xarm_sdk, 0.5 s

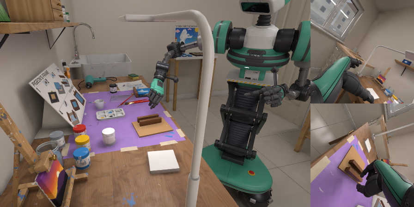R 523 -417 828, 34 -38 -86, 73 68 -1, 11, tips 15 28 124, 16 65 125, 7 43 74, -10 40 66, -21 39 59. L 475 44 962, 65 -75 -12, -74 -58 -35, 96, tips 15 12 123, 21 -106 124, 4 -106 125, -13 -107 122, -28 -104 102. Base. Camera 1263 32 1223, -79 -46 -41, -50 87 1
right.set_servo_cartesian([523.3, -416.8, 828.2, -179.4, 30.4, 133.4])
right.set_gripper_position(97)
right.move_thumb(14.8, 28.0, 124.1)
right.move_index(15.5, 64.8, 124.8)
right.move_middle(6.5, 43.2, 74.2)
right.move_ring(-9.8, 40.1, 66.0)
right.move_little(-21.3, 38.6, 59.3)
left.set_servo_cartesian([474.8, 43.5, 962.5, -109.0, -68.1, -121.6])
left.set_gripper_position(850)
left.move_thumb(15.1, 12.0, 123.1)
left.move_index(21.1, -105.6, 124.2)
left.move_middle(4.0, -106.2, 125.3)
left.move_ring(-12.6, -106.9, 121.5)
left.move_little(-28.1, -104.4, 102.2)
base.move(0.0, 0.0, 0.0)

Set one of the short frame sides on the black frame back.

right.set_servo_cartesian([553.1, -401.1, 811.8, -179.8, 30.5, 141.0])
right.set_gripper_position(94)
right.move_thumb(15.0, 27.9, 124.1)
right.move_index(15.3, 64.7, 124.9)
right.move_middle(6.4, 43.2, 73.4)
right.move_ring(-9.9, 40.2, 65.3)
right.move_little(-20.6, 38.7, 58.5)
left.set_servo_cartesian([475.0, 43.4, 962.3, -108.9, -68.1, -121.6])
base.move(0.0, -0.2, 0.0)
